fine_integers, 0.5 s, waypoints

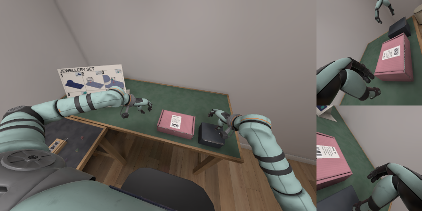R 445 -166 162, 16 7 -98, 90 40 17, 61, tips 13 2 105, 17 76 105, 4 76 105. L 426 193 156, 11 -13 -99, -68 71 -17, 21, tips 13 -22 105, 18 -56 105, 3 -56 105. Base. Head 16 47. Camera 86 23 627, 63 19 -75, 27 -96 -1
44531,-16553,16151,16591,25488,2241,6139,1287,193,10473,1732,7582,10524,353,7603,10491,42584,19289,15638,-11480,28506,-2482,2103,1288,-2238,10501,1762,-5585,10540,350,-5617,10505,0,0,0,2750,8164

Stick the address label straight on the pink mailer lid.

44623,-16606,16086,16608,25498,2241,6145,1292,200,10475,1733,7598,10523,355,7619,10493,42678,19437,15591,-11522,28468,-2494,2114,1306,-2240,10506,1766,-5630,10460,347,-5612,10500,-8,8,6,2746,8165
